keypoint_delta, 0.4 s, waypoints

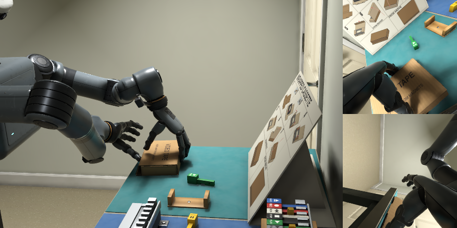R -131 535 1376, 79 58 19, -17 -9 98, 96, tips 23 -35 108, 31 124 112, 6 125 113, -20 125 109. L -52 518 1290, -32 95 6, -93 -33 16, 95, tips 17 5 124, 29 -107 122, 6 -106 123, -18 -102 120. Camera 560, -2 30 95, 100 5 0

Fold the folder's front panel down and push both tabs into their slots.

R507503490505502521491491517t491509506i500500500m500500501r500500500 L500506498517504494471492505t500500500i497527504m500523501r501513502
